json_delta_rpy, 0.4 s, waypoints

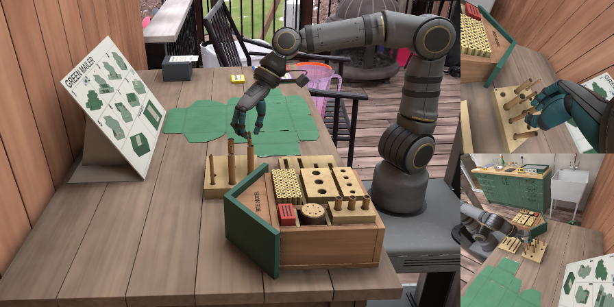R 441 17 965, 0 0 -100, 87 50 0, 18, tips 13 24 105, 18 55 105, 3 55 105. Base. Camera 483 894 1400, 1 -87 -49, -100 1 -3

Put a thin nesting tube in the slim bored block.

{"arm": {"position": {"x": -0.8, "y": 0.6, "z": -25.4}, "rotation": {"roll": -0.4, "pitch": 0.1, "yaw": 0.0}, "thumb": {"thumb_x": -0.1, "thumb_y": 0.1, "thumb_z": 0.0}, "index": {"index_x": -0.7, "index_y": 0.0, "index_z": 0.0}, "middle": {"middle_x": -0.1, "middle_y": 0.8, "middle_z": 0.1}}}
